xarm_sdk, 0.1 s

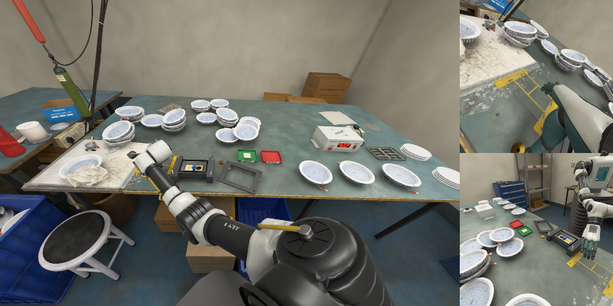R 705 -214 56, 9 13 -99, 90 -43 3, 96, tips 15 -31 112, 21 124 113, 4 124 113, -13 125 110, -29 119 90. Base. Head -45 38. Camera 91 -64 643, 51 -56 -66, -70 -71 5
arm.set_servo_cartesian([705.0, -213.6, 56.2, 178.5, -8.8, 64.8])
arm.set_gripper_position(850)
arm.move_thumb(15.2, -30.7, 111.8)
arm.move_index(20.9, 123.6, 112.5)
arm.move_middle(4.0, 124.0, 113.4)
arm.move_ring(-12.7, 125.0, 109.8)
arm.move_little(-28.8, 119.1, 90.3)
base.move(0.0, 0.0, 0.0)
head.move(-44.9, 37.9)

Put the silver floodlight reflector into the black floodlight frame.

arm.set_servo_cartesian([705.3, -213.8, 66.3, 178.4, -8.8, 64.8])
arm.move_thumb(15.2, -31.1, 111.5)
arm.move_index(20.9, 123.7, 112.3)
arm.move_middle(4.0, 123.9, 113.2)
arm.move_ring(-12.6, 124.4, 110.0)
arm.move_little(-29.1, 120.9, 88.6)
base.move(0.0, -0.1, 0.0)
